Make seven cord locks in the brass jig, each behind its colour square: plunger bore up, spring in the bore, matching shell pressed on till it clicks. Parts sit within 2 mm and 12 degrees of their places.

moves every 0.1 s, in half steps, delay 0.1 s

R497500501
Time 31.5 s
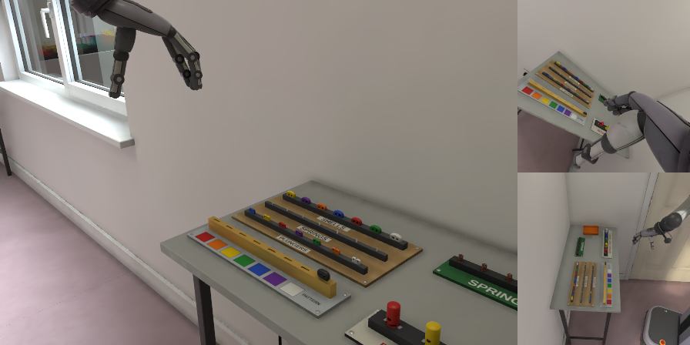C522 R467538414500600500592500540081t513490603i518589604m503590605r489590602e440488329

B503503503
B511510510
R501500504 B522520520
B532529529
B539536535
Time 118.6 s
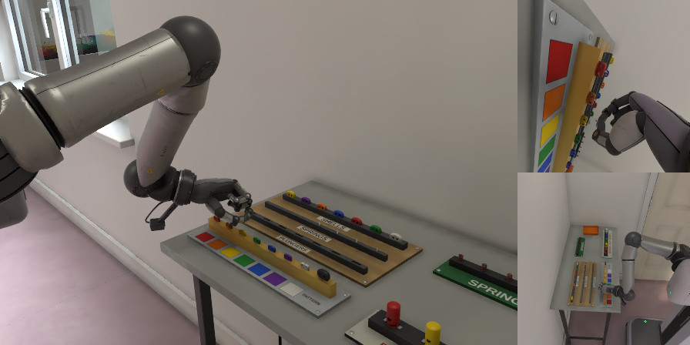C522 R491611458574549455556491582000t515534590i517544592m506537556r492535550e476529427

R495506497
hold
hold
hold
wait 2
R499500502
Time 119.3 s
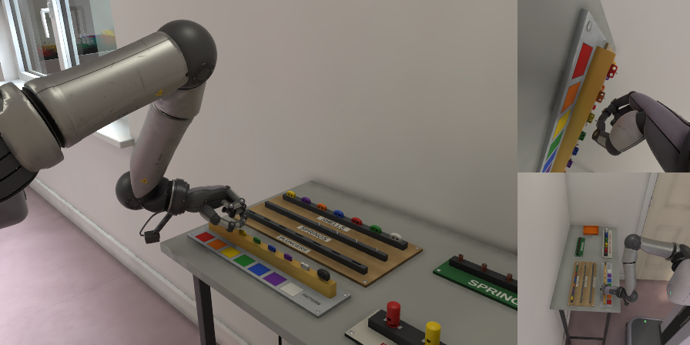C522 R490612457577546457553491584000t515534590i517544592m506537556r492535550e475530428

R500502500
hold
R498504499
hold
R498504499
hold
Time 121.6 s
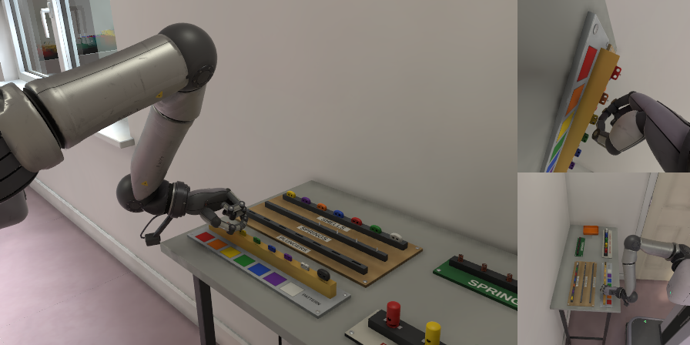C522 R490614457577546457553491584000t515534591i516545592m506537556r492535549e475531428

Ri500503500
Ri500503500m500500502r500499502
Ri499502500m500500504r500499504
Rt500499500m500500505r500499505
Rr500500504
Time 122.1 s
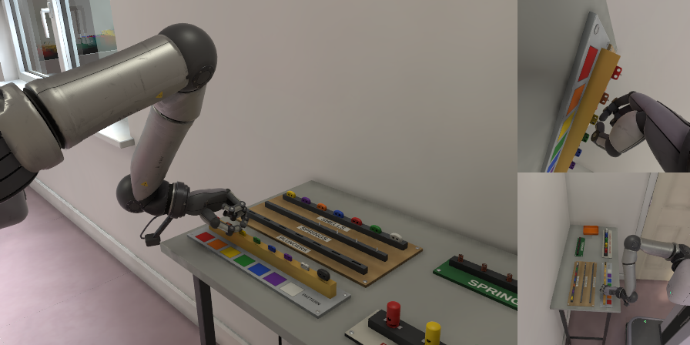C522 R490614457577546457553491584000t515531591i516548592m506537560r492534553e475531428

R500492500m500500503
R502484501502502501500
R516478505504508505500r500500501e514486478
R533476511508516510500
R555478518510522514500
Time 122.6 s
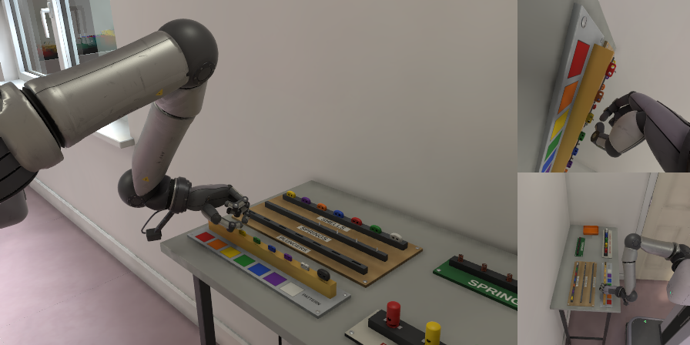C522 R493611458574549455556490582000t515531591i515548592m506536562r492534555e477529425

R572482521511524516500
R581488525511524516500
R589492527510524514500
R594496528508516510500
R595500529
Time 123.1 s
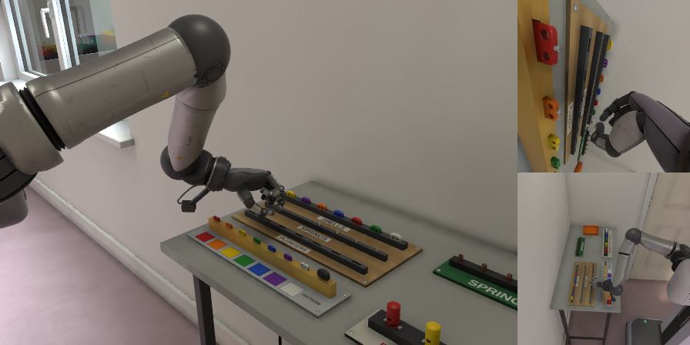C522 R510609463560560447571492570000t515531591i515548592m506536562r492534555e481529419

R589506527
R577514524
R557526519e507542507
R536538513
R519530507
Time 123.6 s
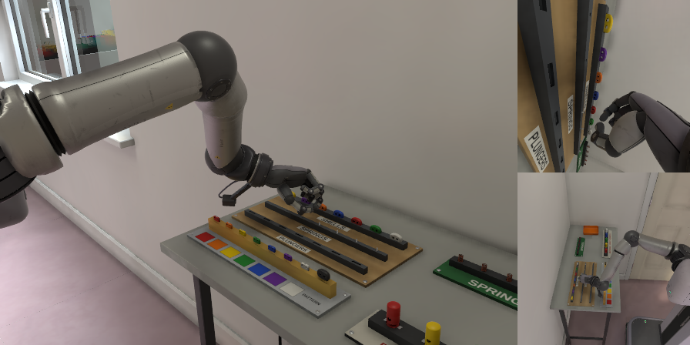C522 R525613468558561447572492569000t515531591i515548592m506537562r492534555e482535420

R508516503
hold
hold
hold
R497508501
R497514501
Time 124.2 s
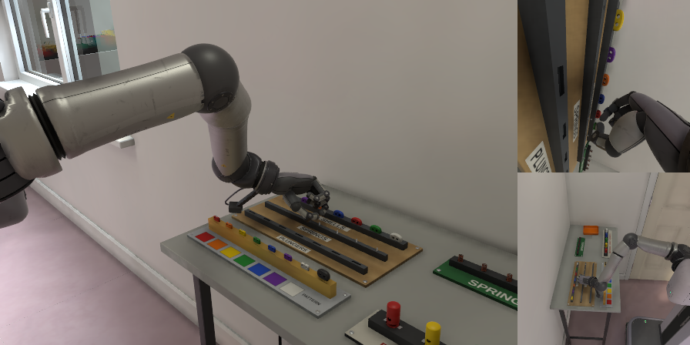C522 R527616468559561447571492570000t515531591i515548592m506537562r492534555e482538420

R497518501
R498514499
R498510499
R498506499
hold
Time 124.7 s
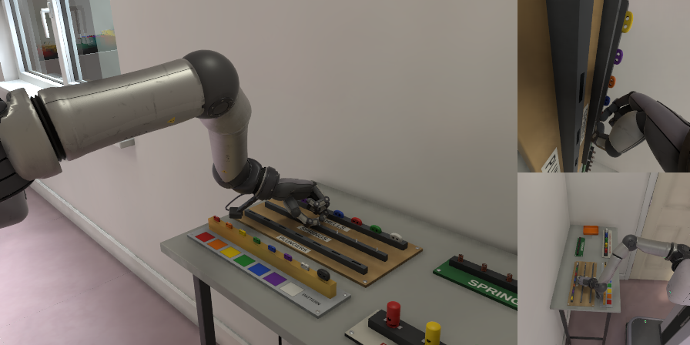C522 R527619468559561447571492570000t515531591i515548592m506537562r492534555e482540421

hold
Rt500504500i501496500
Rt500505500i501495500
Rt499500500i501495500
Rt500502498i500498498m500500499
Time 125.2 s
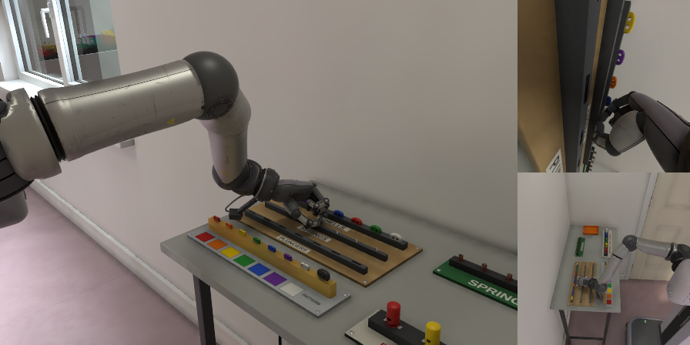C522 R526619468559561447571492570000t515532592i516546593m506537562r492534555e482540421

Rt500503497i500497497m500500497r500500498
hold
R497498501t500503499i500498499m500500497r500500497
Rt500502500m500500497
Rr500500498
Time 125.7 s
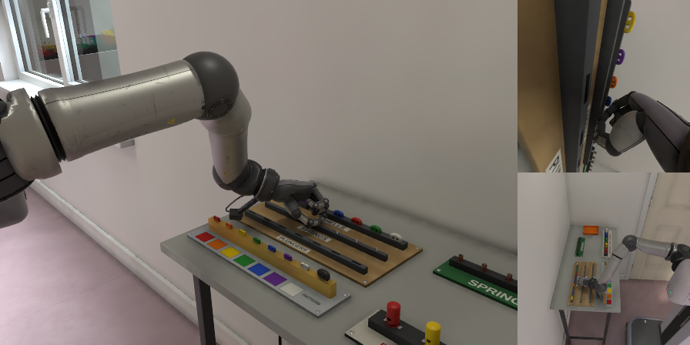C522 R527619468559561447571492570000t514534590i516544591m506537559r492534553e482540421

Rr500501498
hold
R498496499
R498494499
R498488499
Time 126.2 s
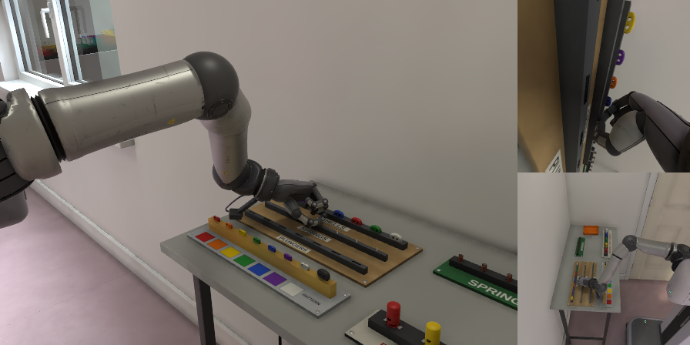C522 R527619468559561447571492570000t514534590i516544591m506537557r492535551e482540421

R497484501
R497476501
R496470500
R485462490
R469458481
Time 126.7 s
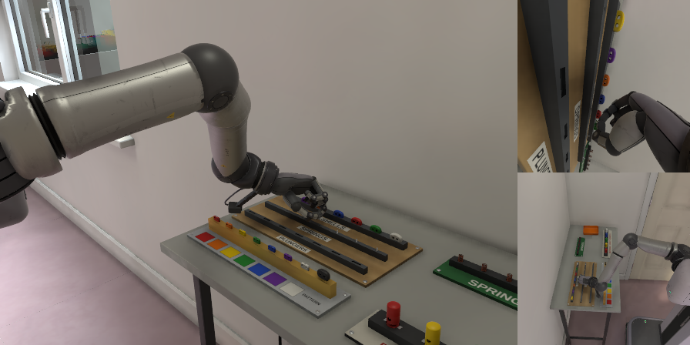C522 R526614468559561447571492570000t514534590i516544591m506537557r492535551e482536420

R454464471
R441474466
R431484459
R424492455498500499500e501478487
R420496450496494495500e500486493
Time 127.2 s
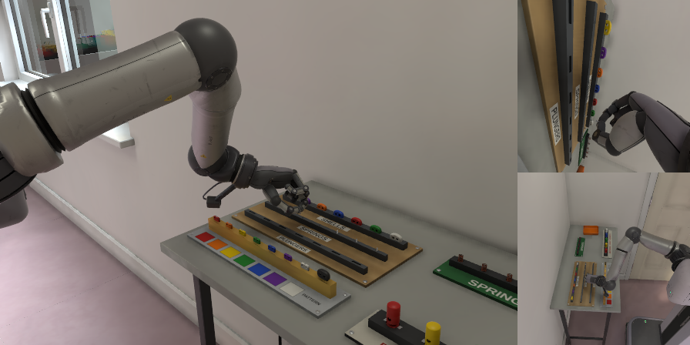C522 R514609460559561448571491570000t514534590i516544591m506537557r492535551e483528416

R420500450492486490500
R423502454490478486500
R431508459489476484500t500502499
R446514469489476484500
R463520479488478485500
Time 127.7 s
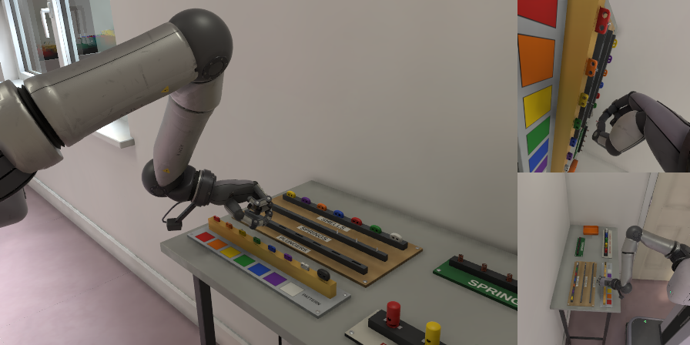C522 R499610451572552453559490580000t514534590i516544591m506537557r492535551e481527419

R480518490492484490500
R490512496
hold
hold
hold
